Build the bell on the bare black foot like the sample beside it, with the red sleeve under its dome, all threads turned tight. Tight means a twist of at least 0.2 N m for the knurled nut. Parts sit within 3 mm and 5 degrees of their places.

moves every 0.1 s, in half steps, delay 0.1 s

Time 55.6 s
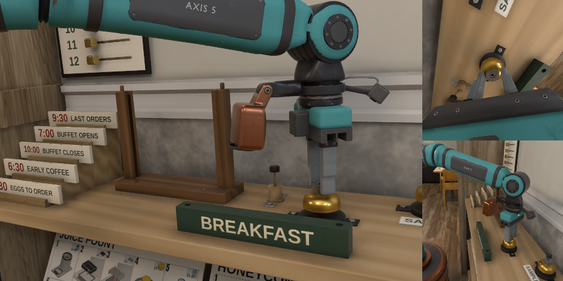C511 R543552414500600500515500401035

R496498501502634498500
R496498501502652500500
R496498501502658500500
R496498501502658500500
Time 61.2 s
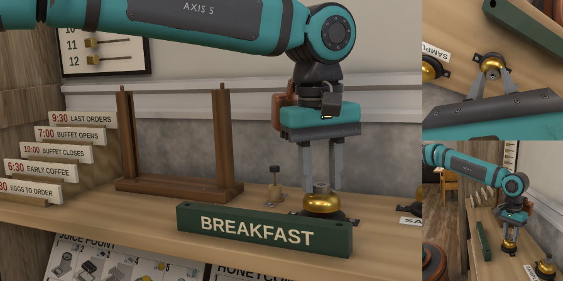C511 R543552414501600500404501472035

R498496498500342500500
R498496498498342500500
R498496500498342500500
R498498500498350500500
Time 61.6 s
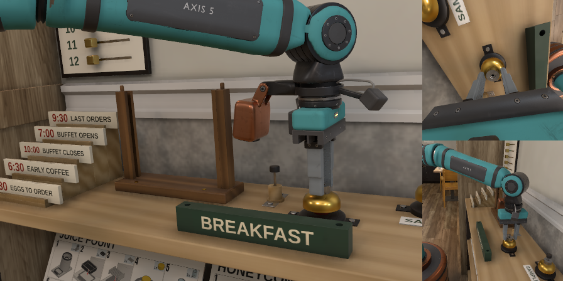C511 R543552414501600500456501410035

R496498501498388500500
R496498501500434500500
hold
R498496500500490500500
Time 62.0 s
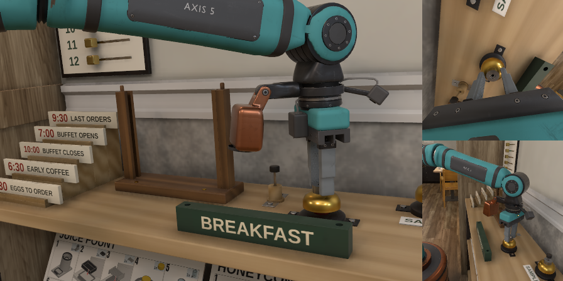C511 R543553414500600500512500401035

hold
hold
hold
R496498499500542500465
R496498499500584500500
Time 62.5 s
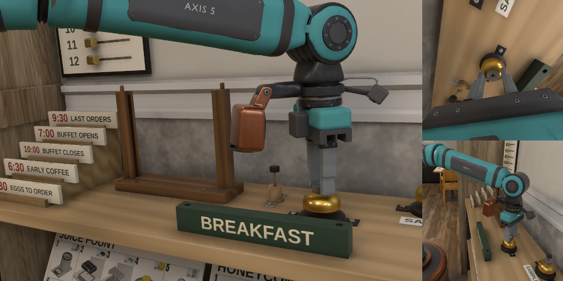C511 R543552414500600500515500401035

R496498501500620500500
R498496500500636500500
R498496500500640500500
R498496500502640500500
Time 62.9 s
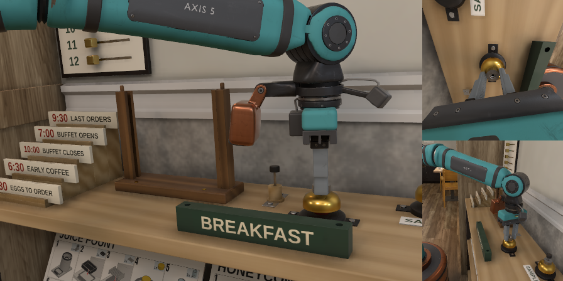C511 R543553414500600500466500406026

R498496500502640498500
R498496500502642498500
R498496500500642498500
R498496500500642498500
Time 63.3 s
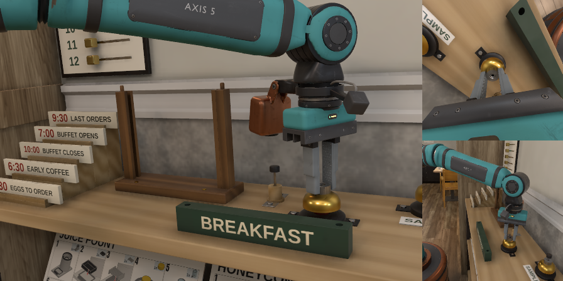C511 R543553414500600500411500454026

R498496500500642498500
R498496500502638498500
R498496500502622498500
R498496500500602498500
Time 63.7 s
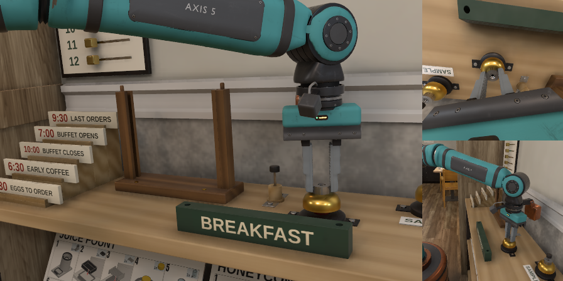C511 R543553414500600500404500527026

R498496500500586498500
R498496500500576500500
R498496500500574500500
R498496500500572500500
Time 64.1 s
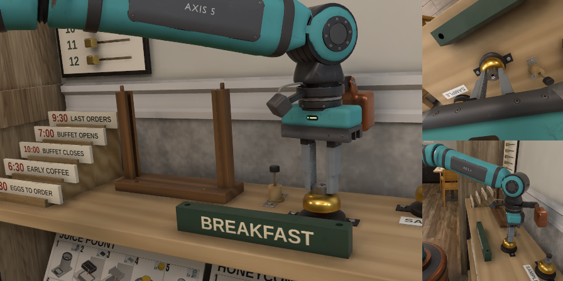C511 R543553414500600500429500571026

R498496500500574500500
R498496500500572498500
R498496500500492500500
hold
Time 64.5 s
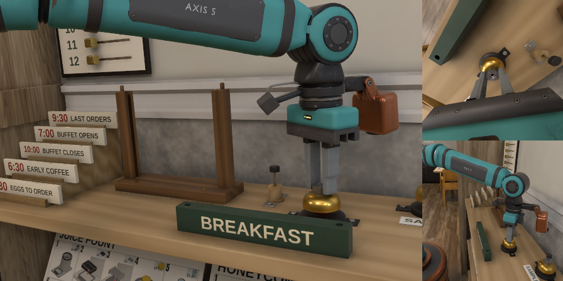C511 R543553414500600500460500592026

hold
hold
R496498499
hold
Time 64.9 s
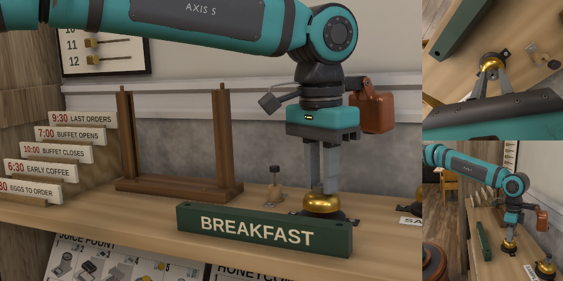C511 R543553414500600500449500586026

R496498499500506500500
R496498499500514500500
hold
R496498501500512500500
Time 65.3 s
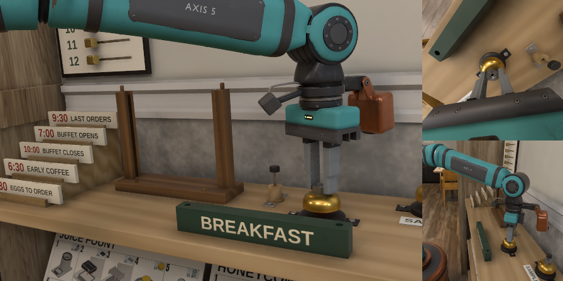C511 R543553414500600500450500586026

hold
hold
hold
R498498500500504500514
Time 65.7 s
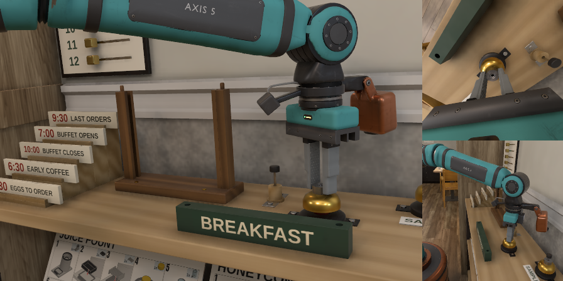C511 R543553414500600500453500588026

hold
R498498500500502500500
R498496498
hold
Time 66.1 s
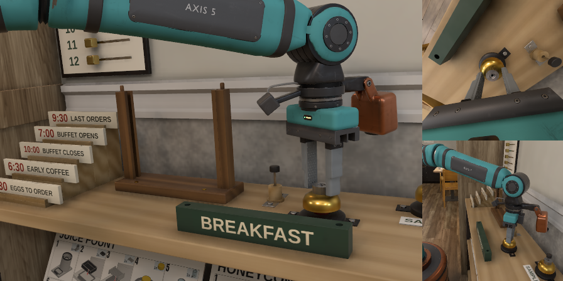C511 R543553414500600500454500589040

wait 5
R498498500
hold
hold
R498482500501498496500
R498466500503496493500
R492458503506494487500
R487462508511490482500
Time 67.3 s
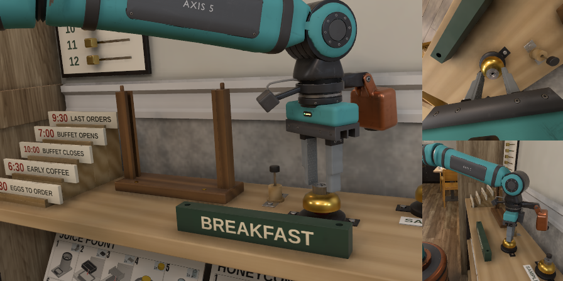C511 R543550414502600501453500588040

R478468516516486475500
R471474521521482468500
R466474524524480463500
R462478527528478461500
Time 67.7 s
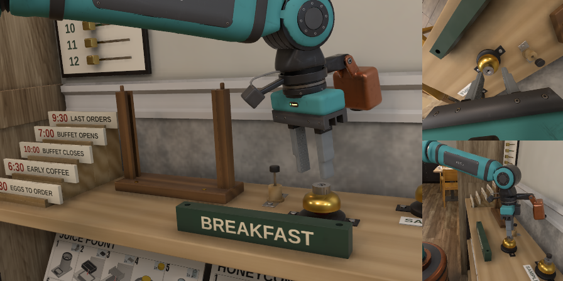C511 R540546417514599509447500585040

R462480527528476461500
R462482529530476462500
R462484529532476462500
R460484529534478464500
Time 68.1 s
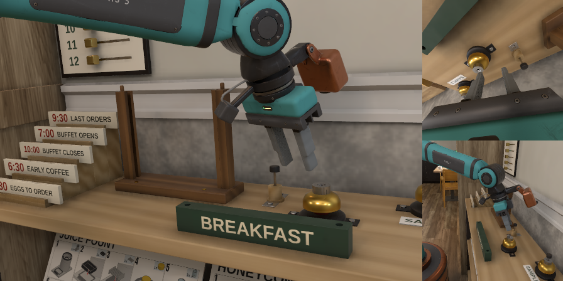C511 R535543421532591526437500577040

R459484530534478464500
R457484532535478465500
R453486535535476467500
R454488537533478470500
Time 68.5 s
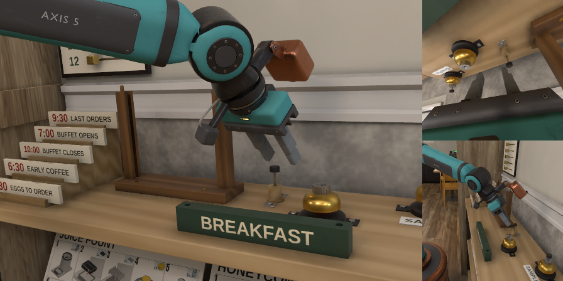C511 R529541426543578545428500569040

R462496535526484477500
R469502534520490484500
R483506527
R491504518
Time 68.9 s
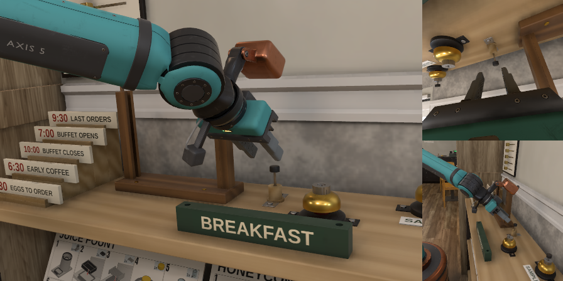C511 R524541432548565559422500563040

R495502509
hold
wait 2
R506510511
R516524524500498500500
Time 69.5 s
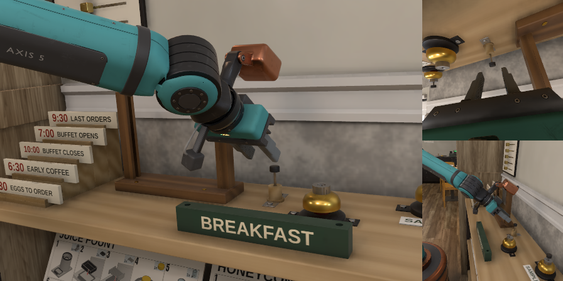C511 R523542433548564560422500562040

R527538538
R532544543
R527538538
R519528529
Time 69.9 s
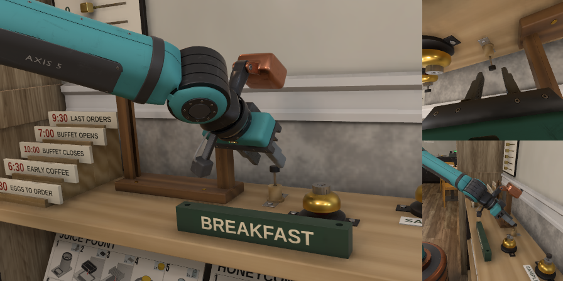C511 R527547438547564561421500562040

R511516518
hold
hold
R498498500500500500460
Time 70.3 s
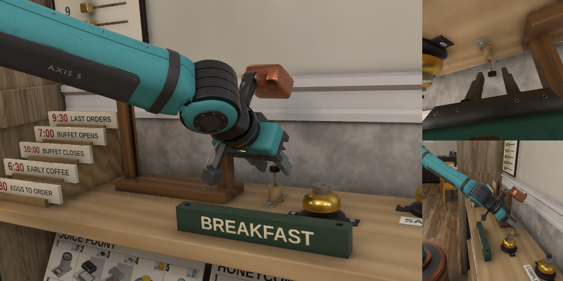C511 R530551442547564561421500561040

hold
hold
hold
hold
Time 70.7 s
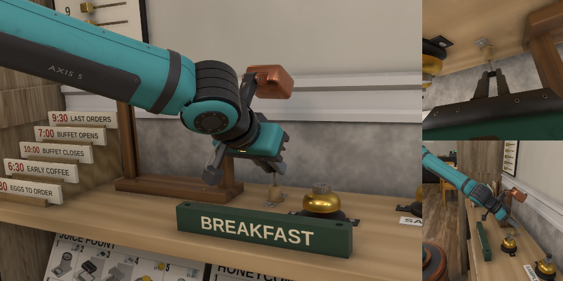C511 R530551442547564561421500561017

hold
R498472500
R498446500
R498420498
R501410494500504500500
R510418478502514500500
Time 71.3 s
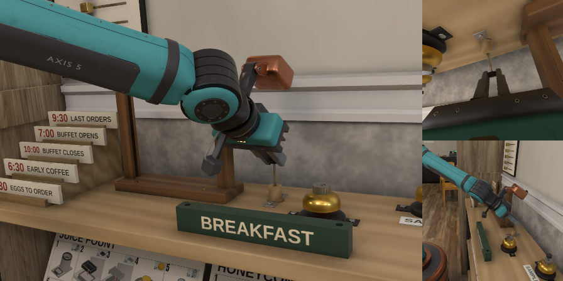C511 R530545442547564561421500561017

R522432462502526500500
R531452444502536500500
R539464434502544500500
R542474426504548497500
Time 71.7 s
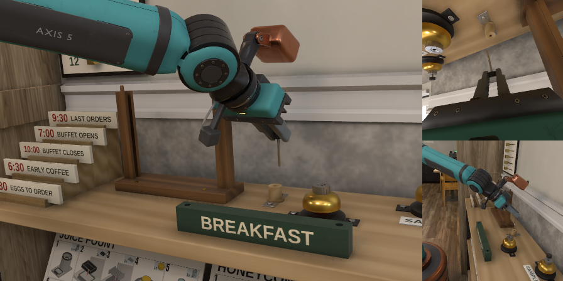C511 R532534437553564556428499569017

R543480423504552497500
R543484419504552497500
R543490419504548497500
R538502428502540498500
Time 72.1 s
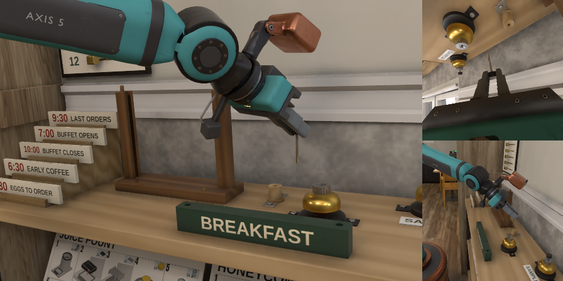C511 R539531426566563542447498585017

R532514440502528498500
R519524460500518498500
R510526478
R502522489
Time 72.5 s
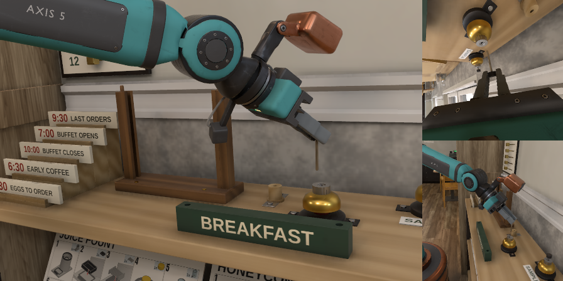C511 R544533416573562531463497593017

R499516496
R498510498
hold
hold
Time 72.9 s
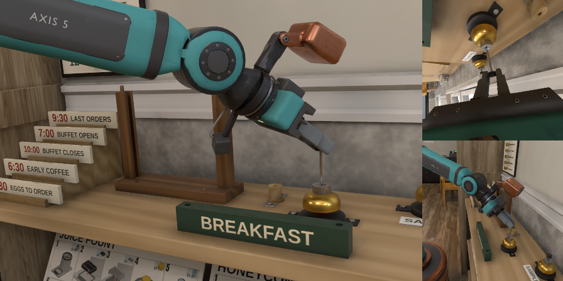C511 R545536415573561529465497594017

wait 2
R498500500
hold
R498502500
R498504500
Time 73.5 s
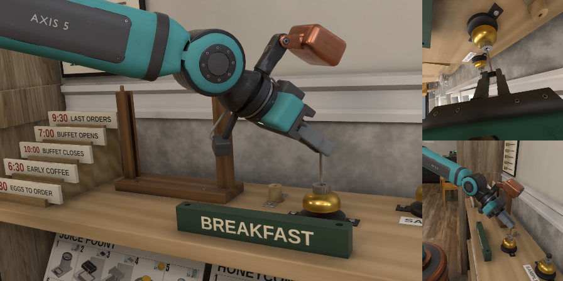C511 R545537415573561529465497594017

R498508500
R498510500
R498512500
R496512501
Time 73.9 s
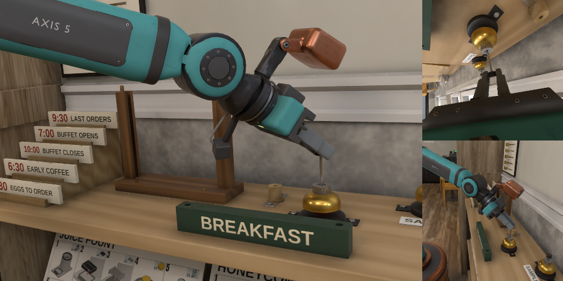C511 R545538415573561529465497594017

R496512499
R496514499
R498514498
R498514500
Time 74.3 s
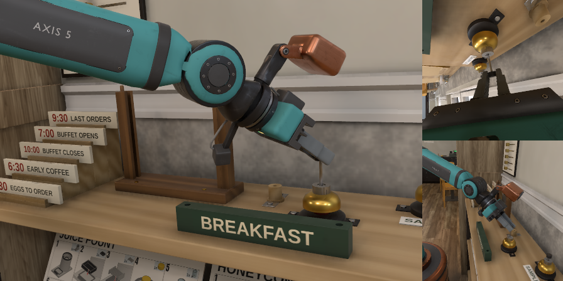C511 R545540415573561529465498594017

R498514500
R498514500
R498514500
R498514500
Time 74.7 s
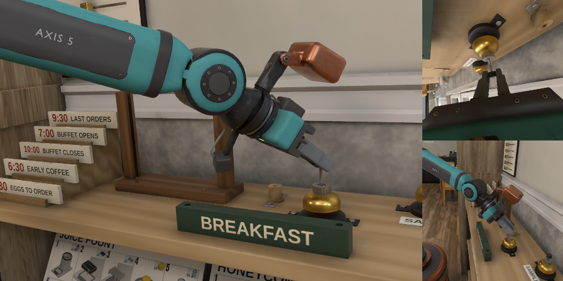C511 R545543415573561529465498594017

R498514498
R498514498
R498514498
R498510500
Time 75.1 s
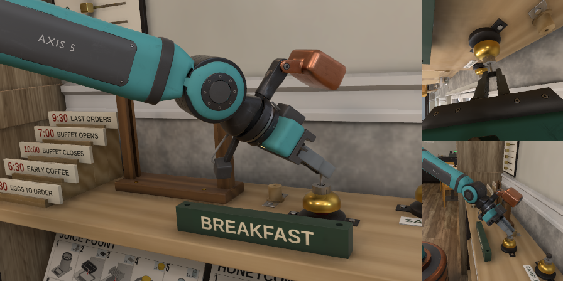C511 R545545415573561529465497594017

R498506500
hold
hold
R498500500500500502526
